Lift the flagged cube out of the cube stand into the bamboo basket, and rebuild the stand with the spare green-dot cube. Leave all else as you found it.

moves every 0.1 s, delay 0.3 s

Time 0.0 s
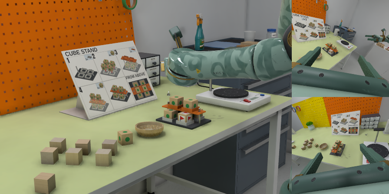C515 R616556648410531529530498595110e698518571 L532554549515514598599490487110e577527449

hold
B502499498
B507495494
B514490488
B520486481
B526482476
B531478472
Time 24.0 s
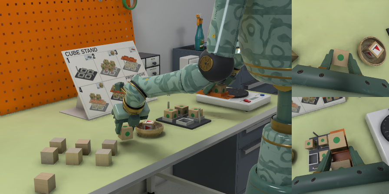C515 R561606670452576543566500575049e657543647 L481619601475579556591500541039e548551528

hold
hold
L506496505500503500500
L513492510500507500500
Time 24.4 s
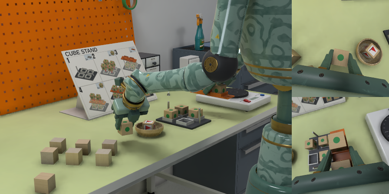C515 R561606670452576543566500575049e657543647 L481617601475579556591500541039e549551528

L521488517500512500500
L527485523500516500500
L532484527500519499500
L533485527501519499500
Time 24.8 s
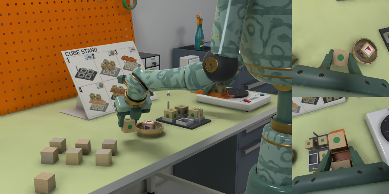C515 R561606670452576543566500575049e657543647 L486614605480579558595500533039e550551528

L533487527501520500500
L534489527500520500500
L534490527500520499500
L533492527500519499500
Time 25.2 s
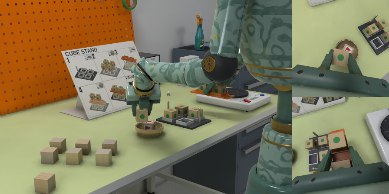C515 R561606670452576543566500575049e657543647 L497609615494579561599500510039e549551529

L533494526500519500500
L533494525500519500500
L533496525500519500500
L533497526500519499500
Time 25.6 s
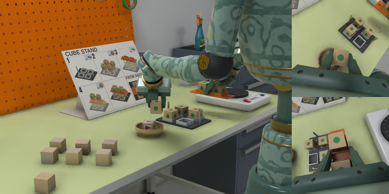C515 R561606670452576543566500575049e657543647 L511605626511579560598500482039e547551534

L533498525500519499500
L532500524500519500500
L530505523501518500500
L527510521501516500500
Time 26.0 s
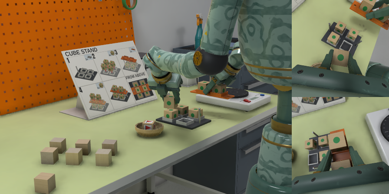C515 R561606670452576543566500575049e657543647 L527604638529579554588500453039e544549545

L519516514500511500500
L510520507500506500500
L503517502500502500500
L501510500
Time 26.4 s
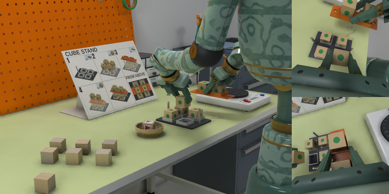C515 R561606670452576543566500575049e657543647 L537607646540579547576500435039e543547555

L500504500
hold
hold
hold
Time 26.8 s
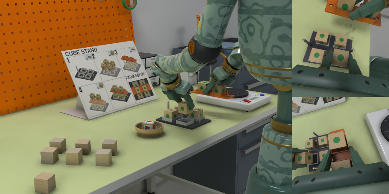C515 R561606670452576543566500575049e657543647 L539613647541579545574500433039e543545560

L499507499
L499514500
L499516500
L498515500
L499513500
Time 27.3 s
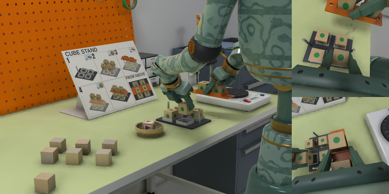C515 R561606670452576543566500575049e657543647 L538615647541579545574500433039e542544562

L500510500
L500508500
L500506500500499500513
L500503500
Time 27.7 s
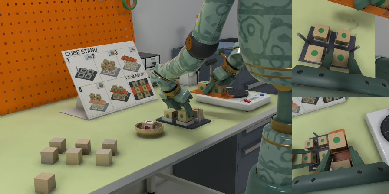C515 R561606670452576543566500575049e657543647 L538621648541579545574500433039e541541566

L500501499500500500500
L500500500
hold
hold
